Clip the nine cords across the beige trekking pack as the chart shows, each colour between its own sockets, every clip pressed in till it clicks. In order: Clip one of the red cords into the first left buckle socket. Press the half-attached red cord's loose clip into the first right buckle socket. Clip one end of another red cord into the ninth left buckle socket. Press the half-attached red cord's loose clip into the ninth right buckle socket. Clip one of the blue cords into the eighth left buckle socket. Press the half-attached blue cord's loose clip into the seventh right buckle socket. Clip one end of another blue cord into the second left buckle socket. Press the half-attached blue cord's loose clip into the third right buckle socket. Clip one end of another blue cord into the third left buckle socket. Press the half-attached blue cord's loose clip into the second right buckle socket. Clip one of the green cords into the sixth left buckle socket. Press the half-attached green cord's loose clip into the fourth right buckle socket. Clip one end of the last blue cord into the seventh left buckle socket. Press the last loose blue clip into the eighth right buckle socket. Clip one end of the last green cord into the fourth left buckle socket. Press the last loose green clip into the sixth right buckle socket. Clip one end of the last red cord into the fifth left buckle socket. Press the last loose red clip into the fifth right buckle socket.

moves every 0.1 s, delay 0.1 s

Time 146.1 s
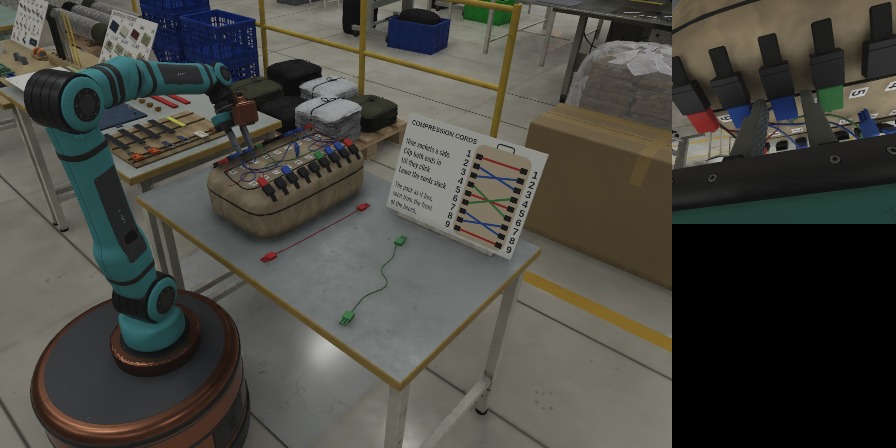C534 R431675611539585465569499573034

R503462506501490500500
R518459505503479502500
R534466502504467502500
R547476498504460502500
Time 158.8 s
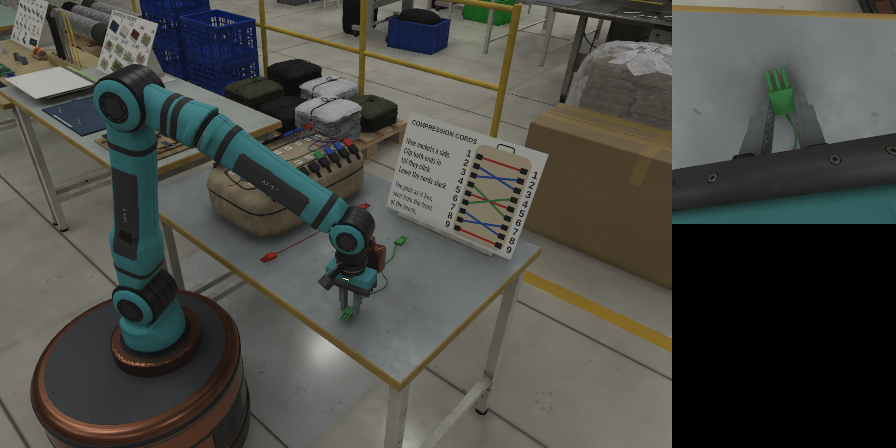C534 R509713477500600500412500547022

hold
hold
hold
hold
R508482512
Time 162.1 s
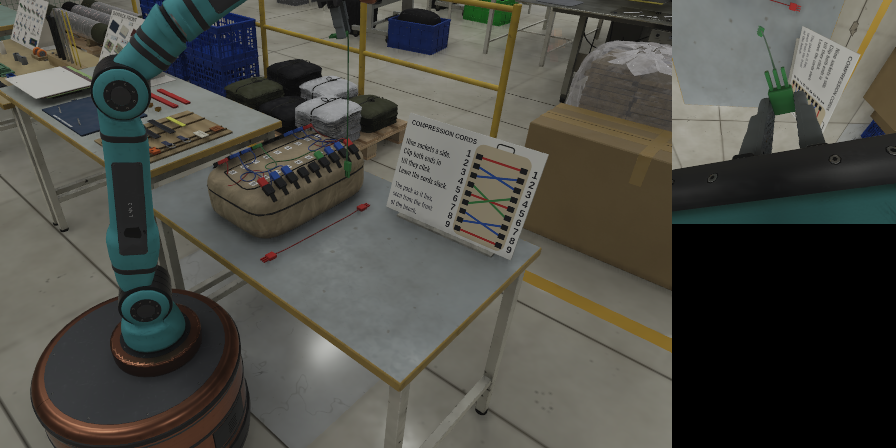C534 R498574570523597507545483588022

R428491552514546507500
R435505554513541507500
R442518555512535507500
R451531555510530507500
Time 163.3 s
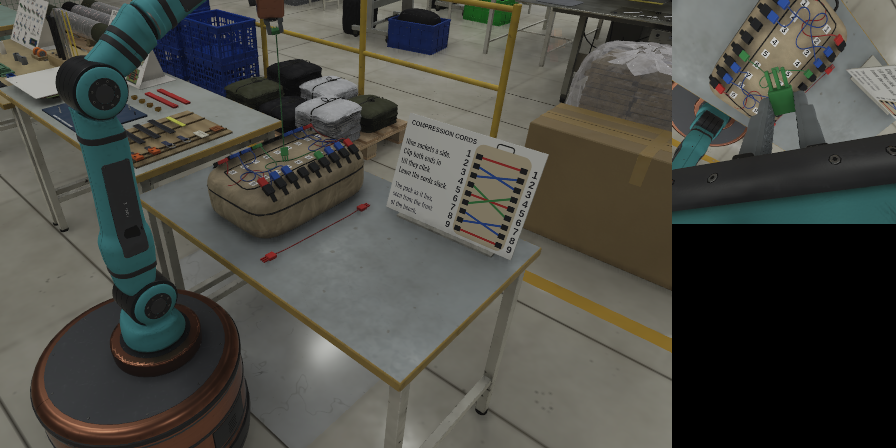C534 R458589620510599509597488520022

R527547538488486494500
R534560527485481490500
R538571517482477488500
R535579507480474488500
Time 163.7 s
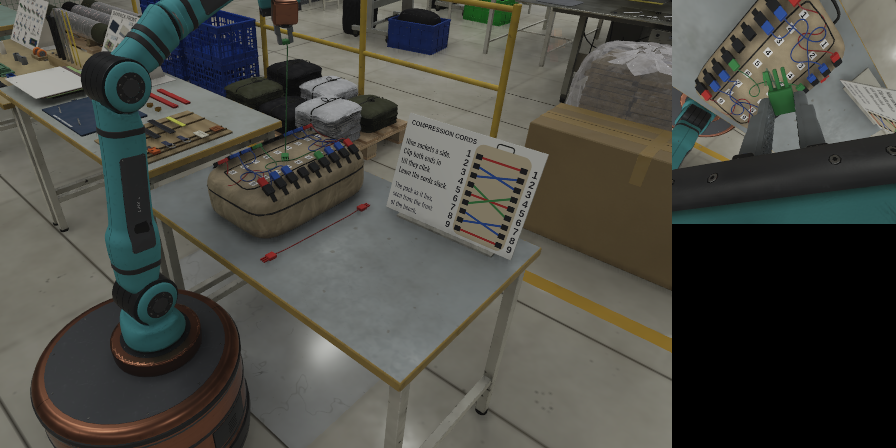C534 R465602634513599498594489532022

R529585500478474489500
R517589493477475490500
R504590489476478491500
R489588486478482493500
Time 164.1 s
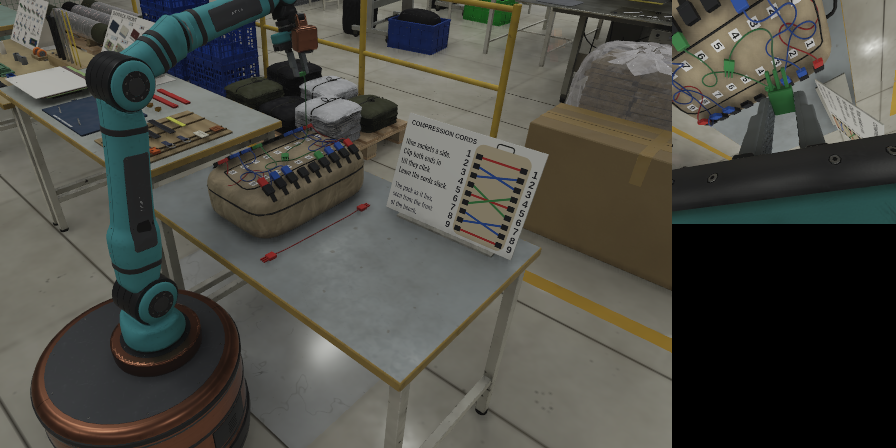C534 R475627635527595481580489558022

R476584485481487494500
R466576486487493496500
R461568489491497498500
R463556494
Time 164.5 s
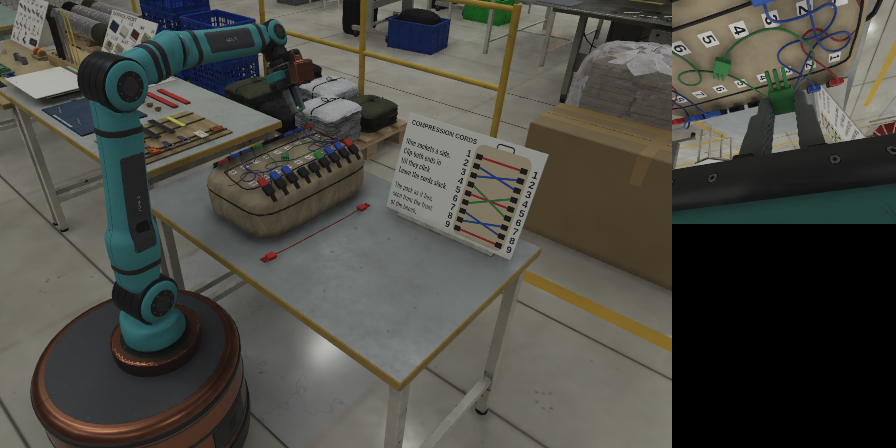C534 R470654632538587467569497572022

R468544498
R478527500
hold
hold
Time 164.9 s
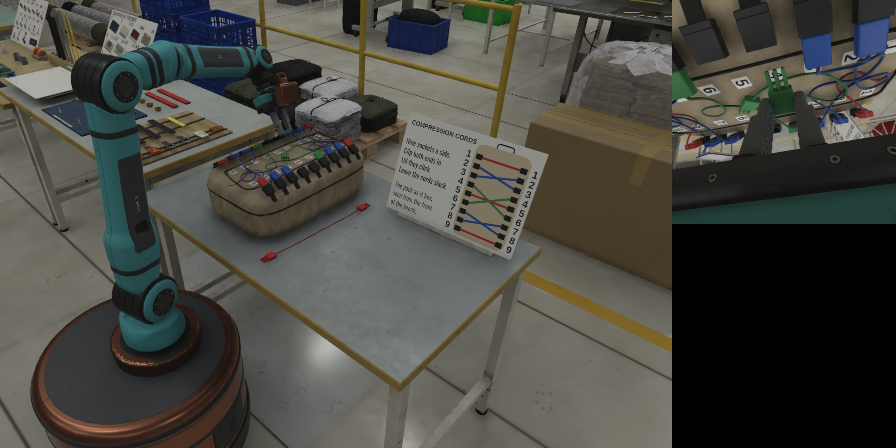C534 R460669631539585463569500573022

hold
hold
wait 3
R500499497
hold
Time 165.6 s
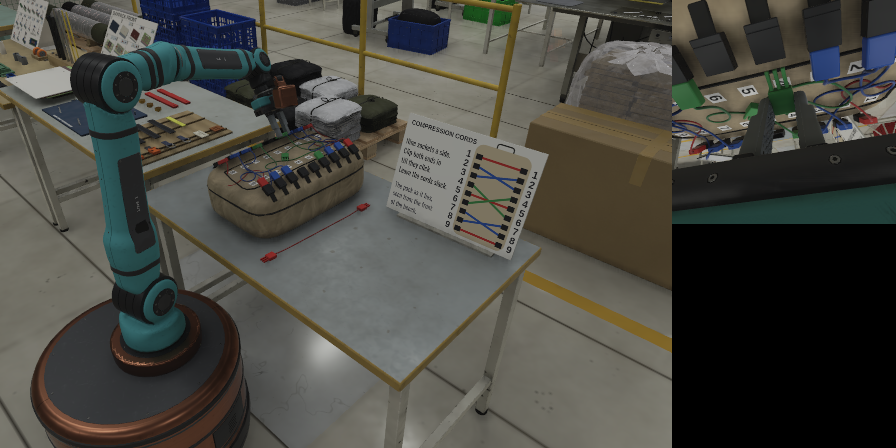C534 R458671631538585463569500573022

hold
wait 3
R497501501501500500500
R494503504
R492505506
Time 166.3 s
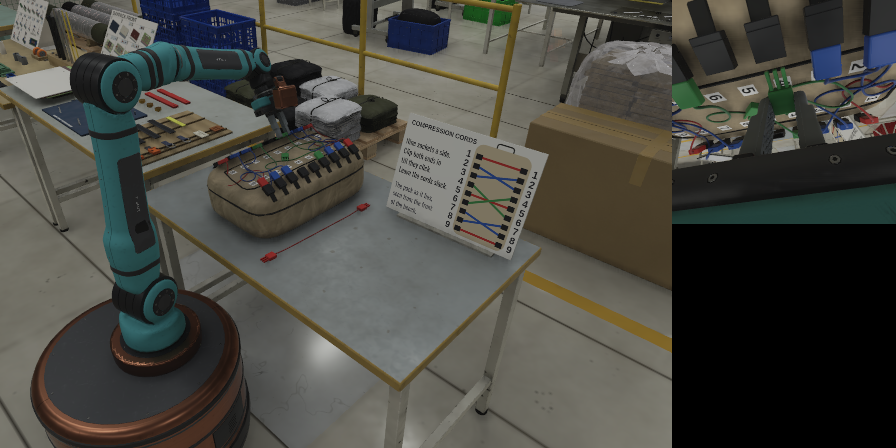C534 R458671631538585464569500573022

R492506506501500499500
R492506506
R492506506
R491506507
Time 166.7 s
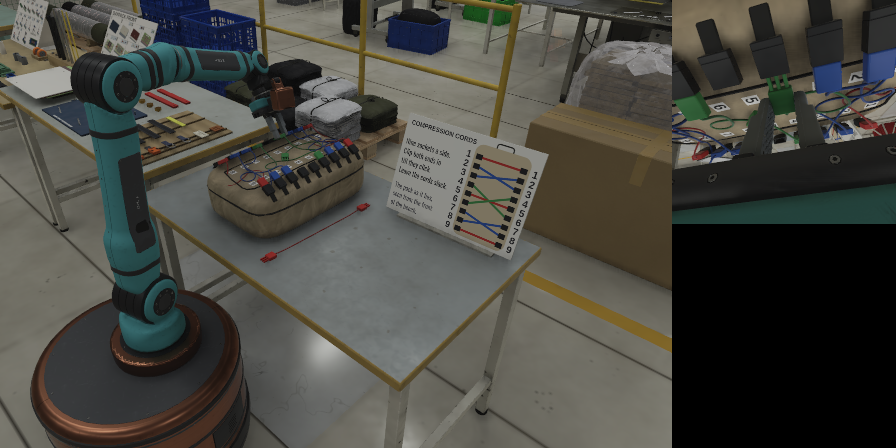C534 R456673633539585464569499573022

R492506507
hold
R495503503
hold
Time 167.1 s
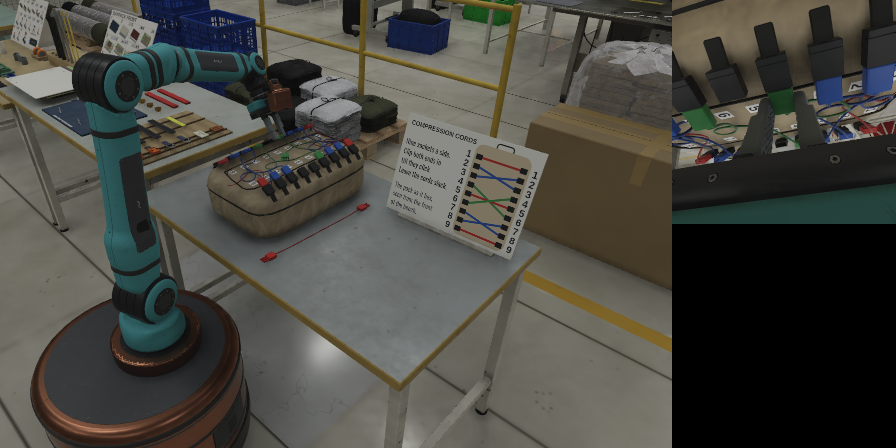C534 R454674634539585464569499572022

hold
hold
R497501501501500501512
hold
hold
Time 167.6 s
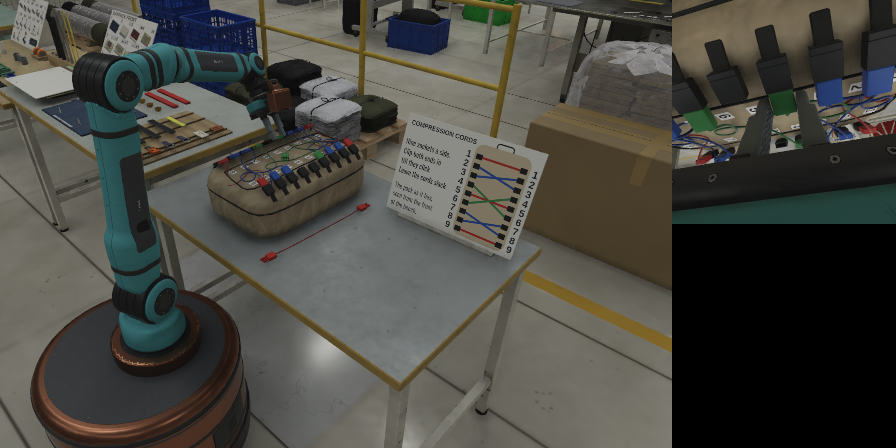C534 R454675635539585464569499573034

hold
R499491499
R496476501501501500500
R496464496506506501500
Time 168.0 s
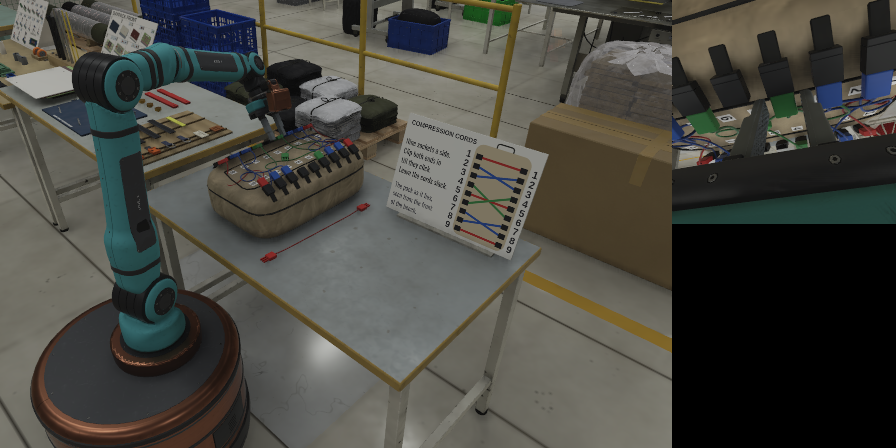C534 R453674635539585465569499573034

R499459485514515504500
R505465471522524507500
R511478461527531510500
R514490455528534512500
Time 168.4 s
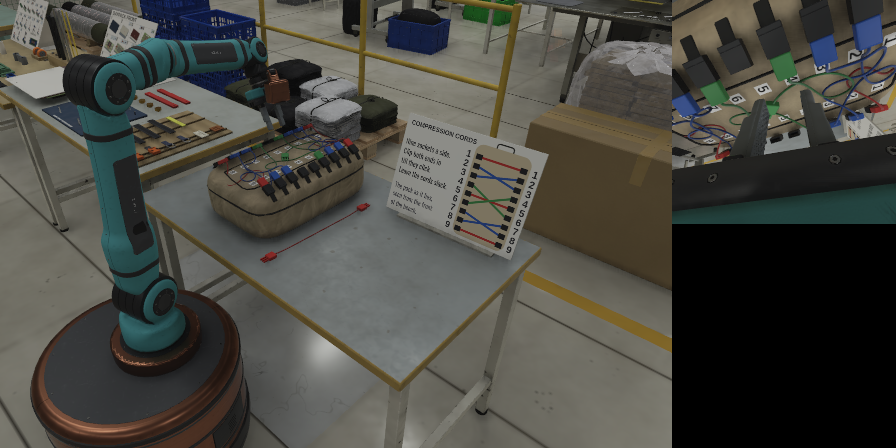C534 R454663629527593474582491556034

R516500453527536515500
R515504456523534515500
R513506463519529514500
R509504474513521510500
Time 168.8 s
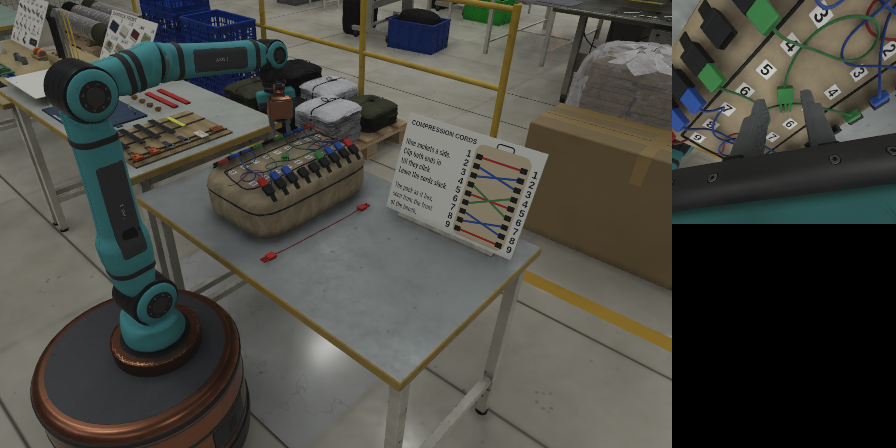C534 R459664616506600494598495521034

R505502484507513506500
hold
hold
hold
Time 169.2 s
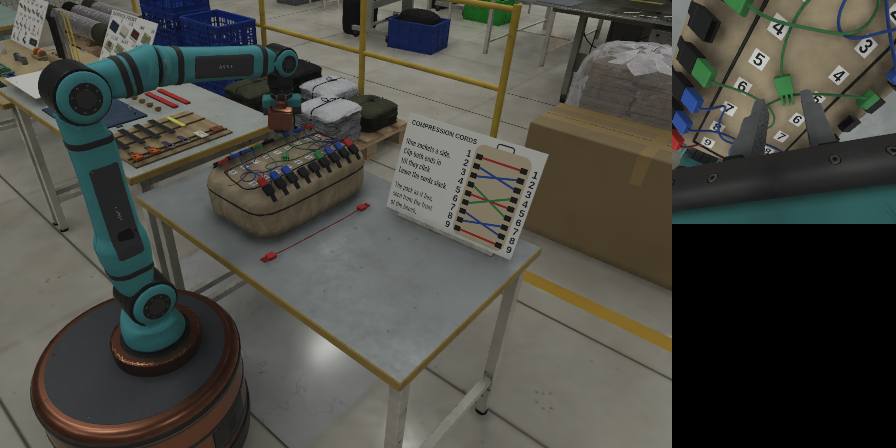C534 R461664612500600500600500509034

hold
R499509499
R499519499
R499528499
R499531500
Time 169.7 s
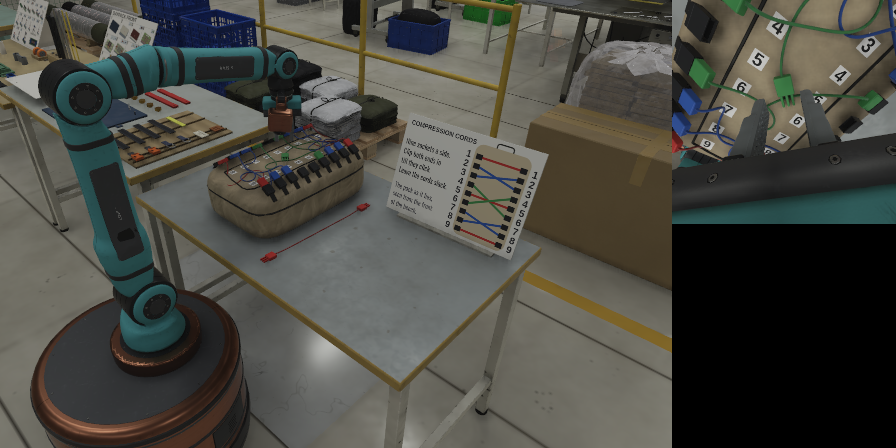C534 R461667612500600500600500509034

R499531499500501501500
R499529499
R499521499
hold
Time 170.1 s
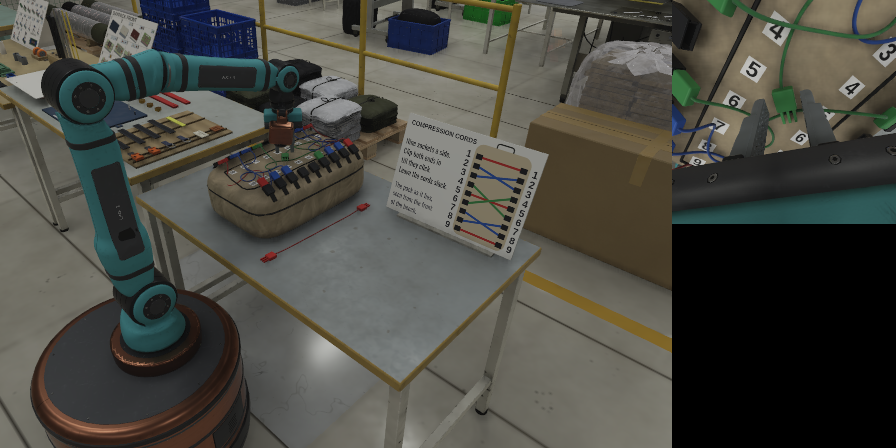C534 R461676612500600500600500509034

hold
hold
hold
hold
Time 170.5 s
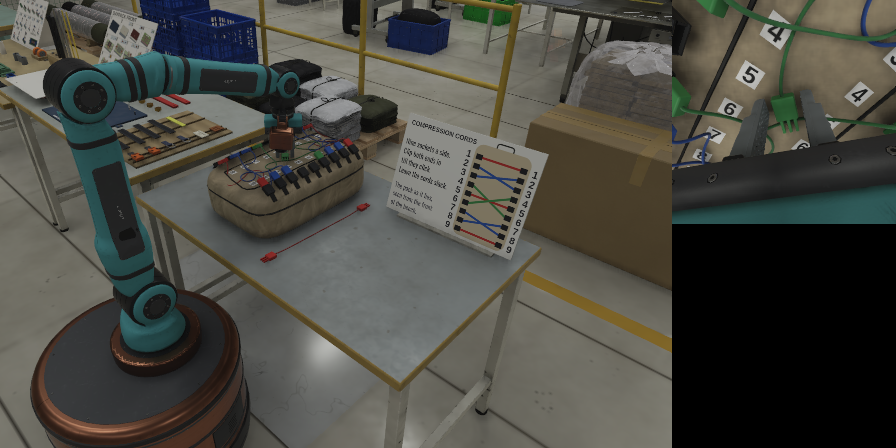C534 R460680612499600500600501508034

R499499499500500500466
hold
hold
hold
R500492498502497501500
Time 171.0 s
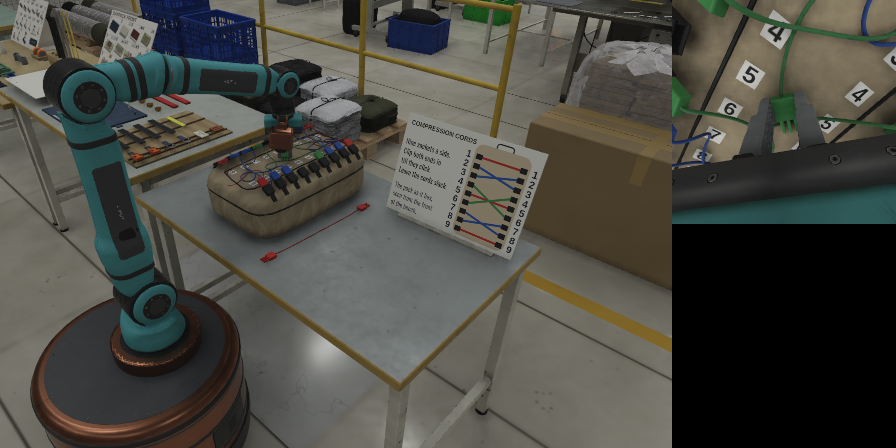C534 R460680612499600500600501508022

R501481495504493503500
R502473489508487506500
R503472483512480510500
R503477479516475512500
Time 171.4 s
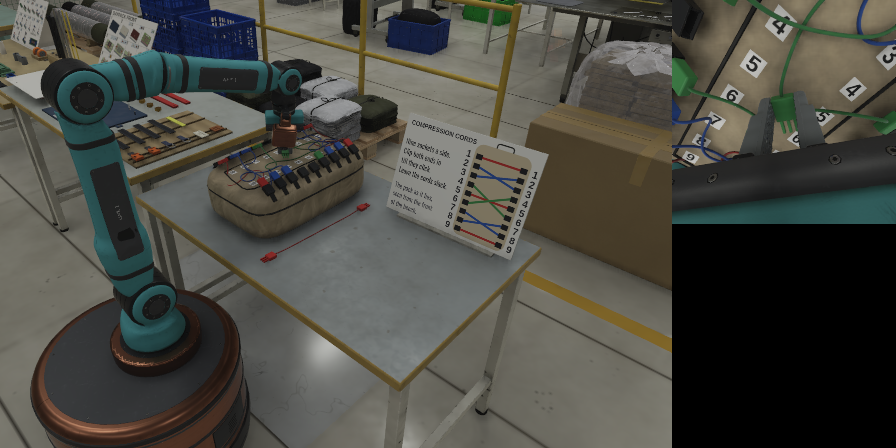C534 R461675610495600504599504517022

R504482476519471513500
R504486475521470513500
R504487474523470512500
R505490474524471510500
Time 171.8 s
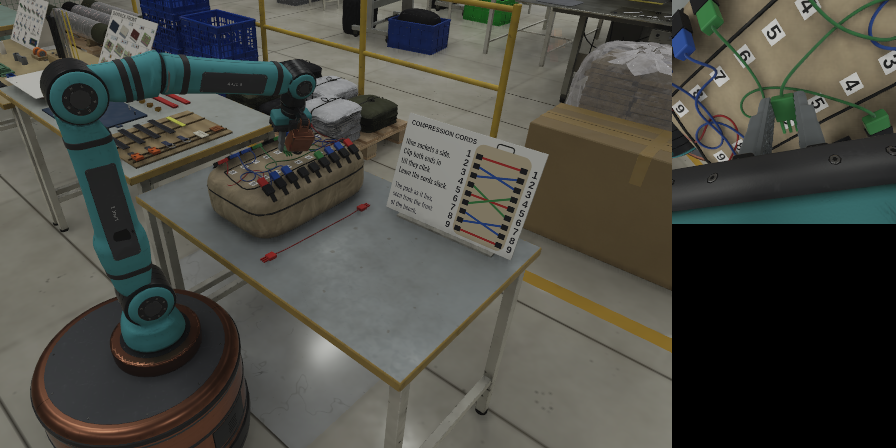C534 R462669602475595521586511550022

R507493474524473509500
R508500476521478506500
R510508479514486504500
R509512485
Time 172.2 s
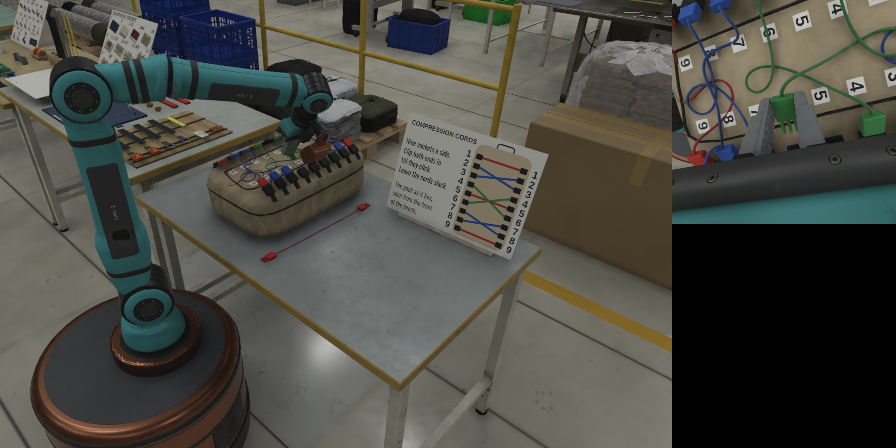C534 R465668595462586533571504571022

hold
R502504496
R500501498500499500500
hold
